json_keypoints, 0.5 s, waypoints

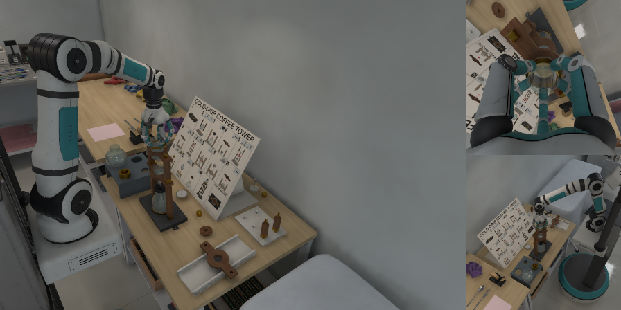R 439 269 375, 0 -1 -100, -2 100 -1, 48, tips 0 -32 146, 31 -10 146, 19 26 146, -19 25 146, -31 -10 146. Base. Camera 35 -762 1012, 51 67 -54, 82 -57 6
{"arm": {"points": [439.6, 269.6, 494.7, 440.0, 234.7, 375.0, 438.8, 302.4, 374.4], "thumb": [0.0, -32.2, 146.1], "index": [31.0, -10.2, 146.4], "middle": [18.9, 25.9, 146.2], "ring": [-18.5, 25.3, 146.4], "little": [-30.9, -9.9, 146.3]}, "base": [0.0, 0.0, 0.000]}

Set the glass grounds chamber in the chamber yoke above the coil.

{"arm": {"points": [438.8, 269.4, 478.1, 439.3, 241.9, 358.3, 438.3, 295.1, 357.9], "thumb": [0.0, -16.2, 138.9], "index": [8.8, -2.2, 136.3], "middle": [7.1, 6.6, 136.2], "ring": [-4.9, 6.4, 135.5], "little": [-9.1, -4.4, 136.3]}, "base": [-0.1, 0.2, 0.000]}
